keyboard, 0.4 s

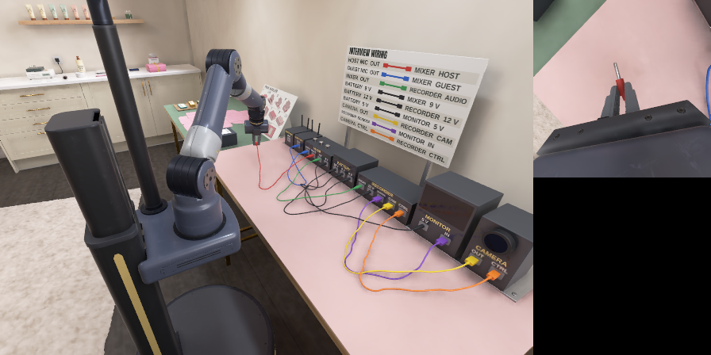R -57 523 1240, -4 96 29, 100 1 10, 12. Base. Camera 1429, -1 51 86, 100 1 0

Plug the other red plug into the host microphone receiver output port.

> d29 r4 w35 k1 e26 x12
